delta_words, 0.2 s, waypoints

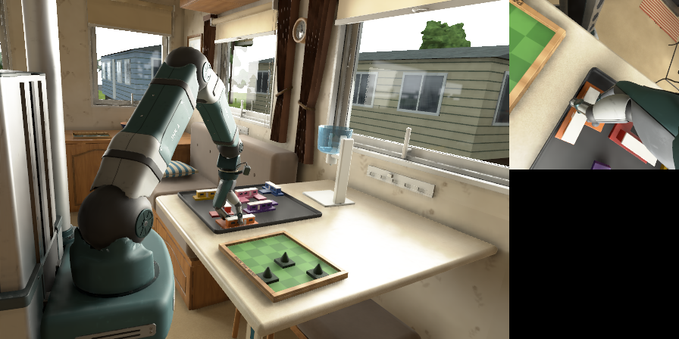R -25 426 1028, 57 80 19, -76 60 -25, 0, tips 61 46 114, 21 42 116, 5 43 114. Base. Camera 449, 2 25 97, 100 -7 0

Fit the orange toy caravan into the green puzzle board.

R right 1 up 8 tipaway 0t495505500i500499499
